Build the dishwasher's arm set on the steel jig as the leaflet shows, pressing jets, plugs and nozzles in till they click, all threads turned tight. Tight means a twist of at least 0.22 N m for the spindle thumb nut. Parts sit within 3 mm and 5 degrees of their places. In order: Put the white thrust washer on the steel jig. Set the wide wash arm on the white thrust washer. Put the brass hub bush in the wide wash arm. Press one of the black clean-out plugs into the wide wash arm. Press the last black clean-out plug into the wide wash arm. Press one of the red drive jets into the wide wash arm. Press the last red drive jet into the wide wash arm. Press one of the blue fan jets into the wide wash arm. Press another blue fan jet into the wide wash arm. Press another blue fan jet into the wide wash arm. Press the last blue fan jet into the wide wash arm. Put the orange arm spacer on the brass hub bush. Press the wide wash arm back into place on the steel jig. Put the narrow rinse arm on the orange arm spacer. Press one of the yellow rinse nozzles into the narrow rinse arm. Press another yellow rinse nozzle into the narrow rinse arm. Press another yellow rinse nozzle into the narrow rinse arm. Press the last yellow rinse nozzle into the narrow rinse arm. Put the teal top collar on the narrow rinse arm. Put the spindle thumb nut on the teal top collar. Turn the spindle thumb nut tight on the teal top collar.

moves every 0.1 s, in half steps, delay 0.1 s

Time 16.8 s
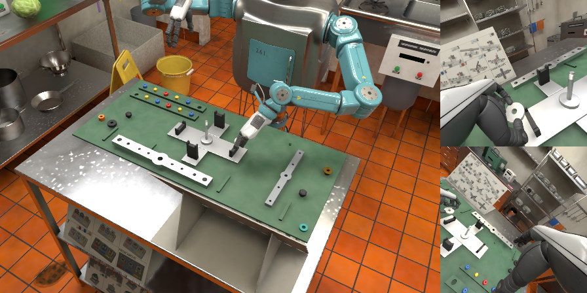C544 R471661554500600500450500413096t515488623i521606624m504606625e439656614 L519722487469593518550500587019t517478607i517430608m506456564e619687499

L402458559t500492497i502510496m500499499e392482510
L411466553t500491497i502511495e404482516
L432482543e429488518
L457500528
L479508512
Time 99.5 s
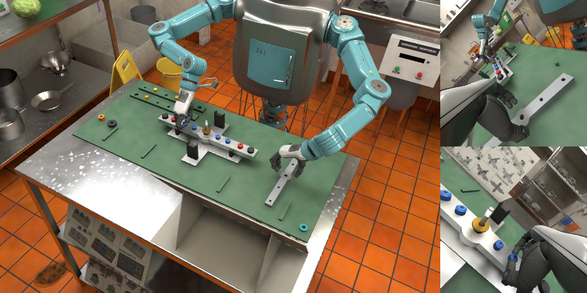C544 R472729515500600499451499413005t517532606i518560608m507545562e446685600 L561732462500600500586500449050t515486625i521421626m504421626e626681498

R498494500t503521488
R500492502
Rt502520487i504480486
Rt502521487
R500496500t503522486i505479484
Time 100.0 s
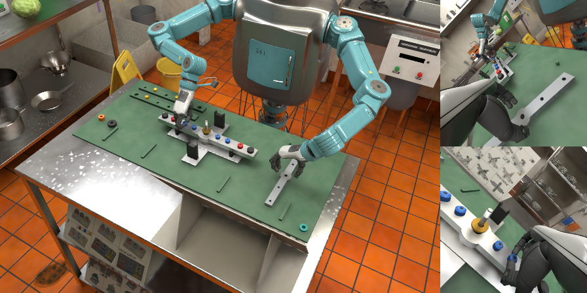C544 R472729515500600500451500413005t518532607i518560609m507545562e446685600 L560732461500600500586500449050t515486625i521421626m504421626e627681498

hold
hold
R500500500t501512494i502488493
R500502500t500500499i500499500
Rt500499500i500501500
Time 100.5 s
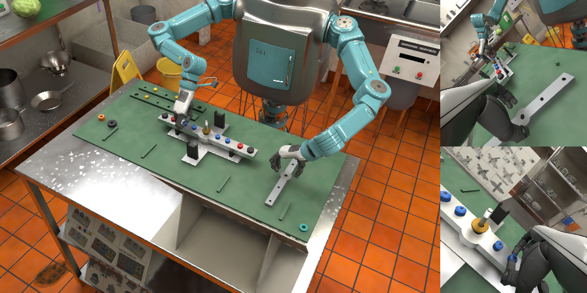C544 R472729515500600500451500413005t517532607i518560609m507545562e446685600 L560732461500600500586500449050t515486625i521421626m504421626e627681498

R500498502t500498500i500502500
R496486501t500497500i500502499
R487474503t500497500i500503500e491480504
R461474512t499492500i499509499m500499504
R428486519t499492499i499510499m500499506
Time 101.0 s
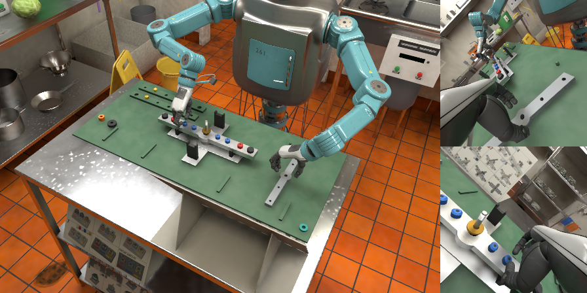C544 R470725515500600500451500413011t517528607i518564609m507545562e445683600 L560732462500600500586500449050t515486625i521421626m504421626e627681498

R400494526498500498500t499495499i499507499m500500507
R385502531497500495500m500500506
R379506531497500495500m500500506
R379508531497500495500e485486560
R378512533497500493500e489486551
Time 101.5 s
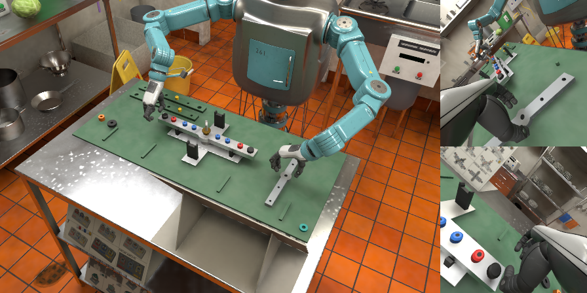C544 R442725523503600499451500413021t516522606i517572608m507544573e440680615 L560732462500600500586500449050t515486625i521421626m504421626e627682498

R378514533495500493500
R379516531495500495500
R379516531497500495500
R381520532497502497500
R385522531497500497500
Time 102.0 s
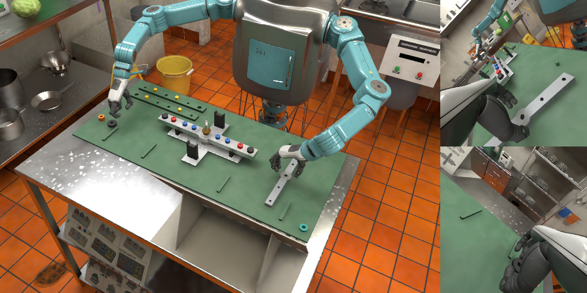C544 R410729531509599496451501413021t516522606i517572608m507544574e438678624 L560732462500600500586500449050t515486625i521421626m504421626e627681498

R400524528498500498500
R418524521
R448528513
R474526507500500502500
R489516504
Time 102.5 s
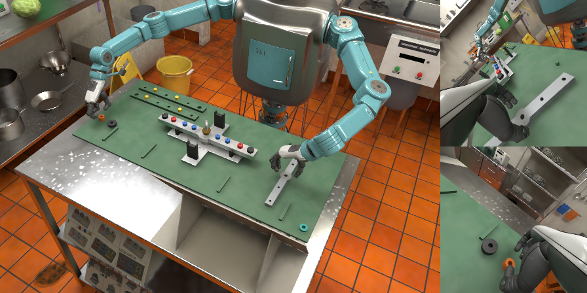C544 R389735537511599494451501413021t516522606i517572608m507544574e440681616 L560732461500600500586500449050t515486625i521421626m504421626e627681498

hold
hold
hold
hold
R500512500t501505500i501495500
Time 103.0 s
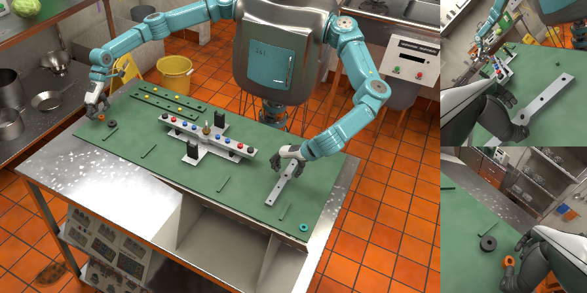C544 R388736537511599494451500413021t516522606i517572608m507544574e440682615 L560732462500600500586500449050t515486625i521421626m504421626e627681498

R500524500500502500500
R500526500i501495500
R500520500i500495500
R500512500t500501500i500495500
Rt500502500i500495500
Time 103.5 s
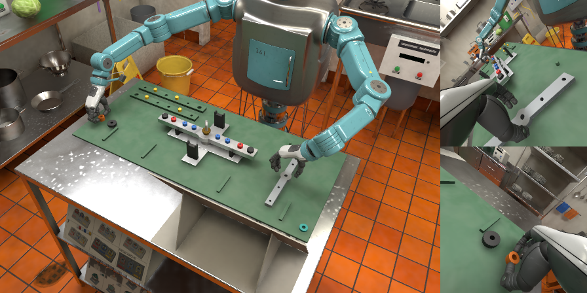C544 R388742537511599494450500413012t517527606i517565608m507544574e441684614 L560732462500600500586500449050t515486625i521421626m504421626e627681498

Rt501503500i501495500
Rt500501500i500498499
Rt500505498i501495497m500500498
Rt501509496i502491495m500500497
Rt501510496i502490495m500500497
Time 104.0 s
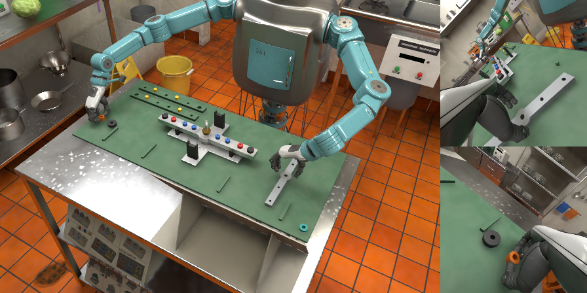C544 R388742537510599494450500413009t517529606i518562608m507544573e441684614 L560732462500600500586500449050t515486625i521421626m504421626e627681498

Rt501511495i502488494m500500497
Rm500500497
R507492497m500500497
R517478496m500500497
R542464486e489478532
